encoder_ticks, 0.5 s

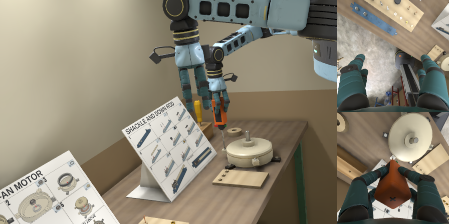R joints 83 77 -96 113 83 -78 -68, 418 -344 217, 1 0 -100, -25 97 0, 19, tips 19 -18 129, 19 17 130, -19 17 130, -19 -18 129. L joints 112 44 -97 75 -77 101 -59, 543 279 436, 0 0 -100, 0 -100 0, 112, tips 19 66 131, 19 -66 131, -19 -66 131, -19 66 131. Torso joints 826. Base. Camera 598 1224 677, 1 -96 -27, -99 3 -16
2990,2927,956,3330,2994,1159,1271,19,19,-18,129,19,17,130,-19,17,130,-19,-18,129,3318,2552,939,2900,1171,3202,1375,112,19,66,131,19,-66,131,-19,-66,131,-19,66,131,826,0,0,2048

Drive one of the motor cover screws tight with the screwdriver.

2986,2926,953,3326,2993,1165,1269,4,18,4,119,21,-20,107,-17,-19,107,-17,19,105,3318,2550,939,2897,1171,3203,1375,112,19,66,131,19,-66,131,-19,-66,131,-19,66,131,826,0,0,2048
